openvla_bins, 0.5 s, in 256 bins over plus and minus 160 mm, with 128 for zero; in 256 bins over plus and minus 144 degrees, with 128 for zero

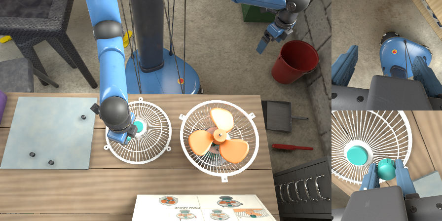R -136 87 831, -2 38 92, -35 86 -37, 30. L 426 -273 1005, -1 38 92, -82 52 -23, 94. Base. Camera 918, 2 -38 -92

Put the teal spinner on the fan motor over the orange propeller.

207 129 93 129 110 86 1 128 128 128 128 128 128 255 128 128 128
